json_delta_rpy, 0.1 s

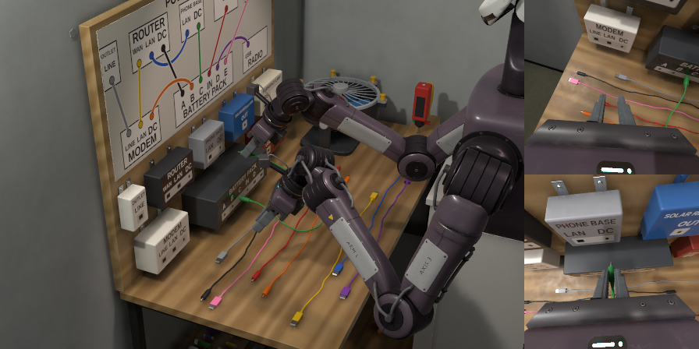R 676 -63 194, 57 1 -82, 2 -100 0, 10. L 541 148 145, 56 13 -82, 24 -97 0, 21. Base. Camera -75 1396 1085, 38 -78 -50, -90 -43 -1

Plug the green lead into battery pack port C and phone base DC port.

{"right": {"position": {"x": 7.0, "y": 2.2, "z": -0.1}, "grip": 0.00}, "left": {"position": {"x": 0.0, "y": -0.1, "z": 0.0}, "rotation": {"roll": 0.0, "pitch": 0.0, "yaw": 1.2}}}
